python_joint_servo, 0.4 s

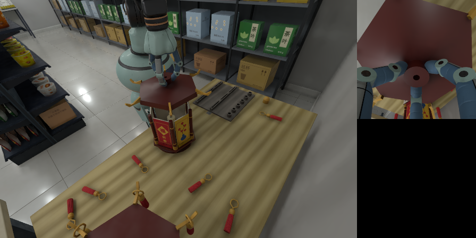R joints 38 13 119 5 44 -38, 322 -249 295, 1 0 -100, 100 -6 1, 29, tips 0 -23 146, 20 11 146, -19 11 146. Torso joints 318. Base. Camera 649 -595 562, -47 55 -69, 81 58 -8
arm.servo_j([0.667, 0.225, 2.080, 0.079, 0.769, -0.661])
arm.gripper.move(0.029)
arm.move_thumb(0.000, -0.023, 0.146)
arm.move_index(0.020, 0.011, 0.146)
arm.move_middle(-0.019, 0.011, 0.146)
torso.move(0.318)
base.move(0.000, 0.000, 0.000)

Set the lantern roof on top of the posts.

arm.servo_j([0.666, 0.238, 2.086, 0.076, 0.752, -0.659])
arm.gripper.move(0.014)
arm.move_thumb(0.000, -0.012, 0.141)
arm.move_index(0.003, 0.002, 0.139)
arm.move_middle(-0.004, 0.002, 0.138)
